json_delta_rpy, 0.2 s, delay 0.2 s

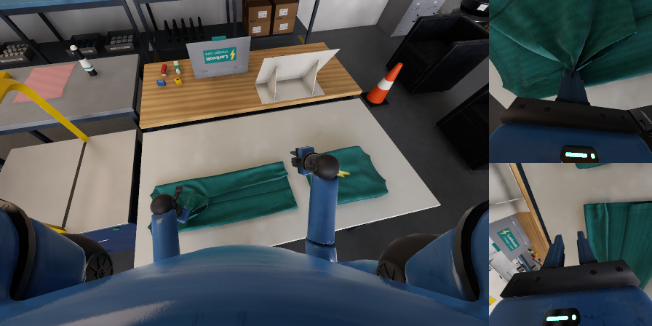R 500 -206 226, 63 13 -77, -75 -15 -64, 28. L 296 264 47, 5 -2 -100, -27 -96 0, 4. Base. Head 0 60. Camera 97 0 873, 50 0 -87, 0 -100 0

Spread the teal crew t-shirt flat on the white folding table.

{"left": {"position": {"x": 0.0, "y": 0.1, "z": -1.1}, "rotation": {"roll": 0.0, "pitch": 0.5, "yaw": -0.1}, "grip": 0.47}}
